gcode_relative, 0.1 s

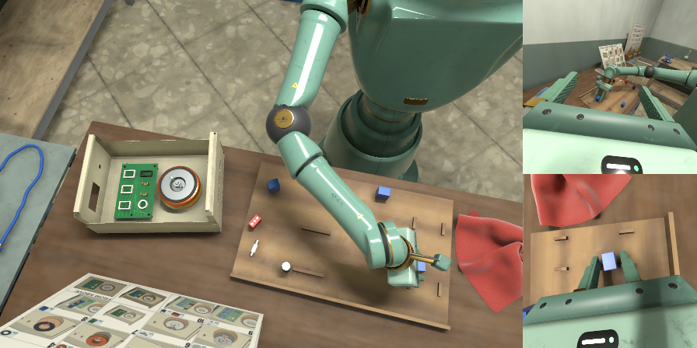R 587 -24 40, 0 58 -81, 100 -1 0, 36. L 404 243 404, 49 -86 -13, -87 -48 -6, 110. Camera 755 -316 892, -39 -8 -92, -9 99 -4

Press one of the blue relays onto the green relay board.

G4 P0
